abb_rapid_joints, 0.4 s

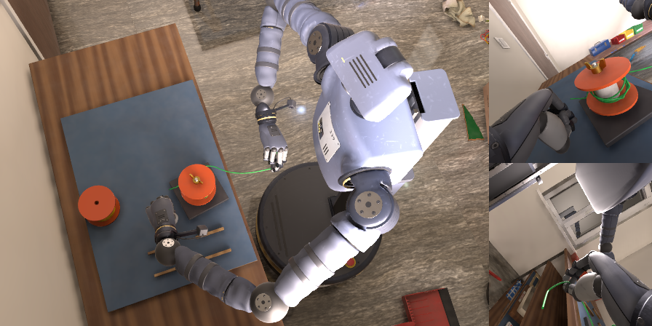R joints 26 64 -82 129 -49 19 56, 229 -46 853, 20 61 -77, -33 78 54, 0, tips 15 40 124, 24 54 125, 6 55 125, -10 41 64, -21 39 58. L joints 64 32 -87 71 -47 42 110, 565 34 853, -7 -37 -93, -23 91 -35, 0, tips 21 -44 80, 18 -47 124, 6 -43 74, -10 -40 66, -22 -39 60. Torso joints 715. Base. Camera 429 506 2355, -7 -36 -93, -99 15 1
T_ROB_R: MoveAbsJ [25.6,64.4,-82.0,128.8,-49.4,19.0,56.4], vmax, fine, tool0;
T_ROB_R: g_MoveTo 0.0;
T_ROB_R: Set_thumb [15.3,40.1,124.5];
T_ROB_R: Set_index [23.9,54.1,125.0];
T_ROB_R: Set_middle [6.0,55.0,125.2];
T_ROB_R: Set_ring [-10.0,40.8,64.5];
T_ROB_R: Set_little [-21.5,39.5,58.2];
T_ROB_L: MoveAbsJ [64.5,31.9,-86.9,70.6,-46.7,42.3,110.3], vmax, fine, tool0;
T_ROB_L: g_MoveTo 0.0;
T_ROB_L: Set_thumb [21.1,-44.1,80.4];
T_ROB_L: Set_index [17.8,-46.5,124.1];
T_ROB_L: Set_middle [6.3,-43.3,74.4];
T_ROB_L: Set_ring [-9.9,-40.0,65.8];
T_ROB_L: Set_little [-22.3,-38.9,59.6];
Set_torso [714.5];
Set_base [0.0,0.0,0.0];

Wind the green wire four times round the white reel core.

T_ROB_R: MoveAbsJ [22.5,65.9,-82.4,131.0,-49.8,17.3,53.8], vmax, fine, tool0;
T_ROB_R: g_MoveTo 0.5;
T_ROB_R: Set_thumb [15.6,41.8,124.0];
T_ROB_R: Set_middle [6.0,53.4,124.1];
T_ROB_R: Set_ring [-10.0,40.8,64.3];
T_ROB_R: Set_little [-20.7,39.6,57.6];
T_ROB_L: Set_thumb [21.1,-44.2,80.5];
T_ROB_L: Set_index [17.6,-48.2,124.6];
T_ROB_L: Set_middle [6.3,-43.3,75.2];
T_ROB_L: Set_ring [-9.8,-40.6,66.0];
T_ROB_L: Set_little [-21.8,-38.3,60.0];
